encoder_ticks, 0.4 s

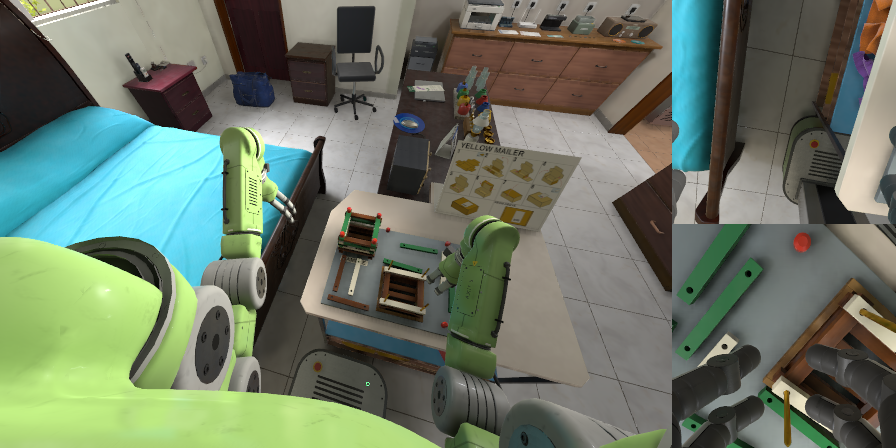R joints 4 -34 79 69 118 150 -17, 427 -218 134, 0 1 -100, -67 74 0, 27, tips 19 -22 147, 18 22 147, -18 22 147, -18 -22 147. L joints 21 -16 95 37 115 154 -166, 471 347 214, 0 0 -100, 18 -98 0, 126, tips 18 74 147, 18 -74 147, -18 -74 147, -18 74 147. Torso joints 743. Base. Camera 103 20 779, 56 16 -81, 27 -96 0
2090,1666,2942,2831,3396,3757,1849,27,19,-22,147,18,22,147,-18,22,147,-18,-22,147,2287,1863,3125,2467,3353,3803,161,126,18,74,147,18,-74,147,-18,-74,147,-18,74,147,743,0,0,2048

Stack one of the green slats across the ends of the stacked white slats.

2183,1669,2840,2910,3423,3716,1985,28,19,-22,147,18,22,147,-18,21,147,-18,-21,147,2287,1863,3125,2467,3353,3802,161,126,18,74,147,18,-74,147,-18,-74,147,-18,74,147,743,0,0,2048
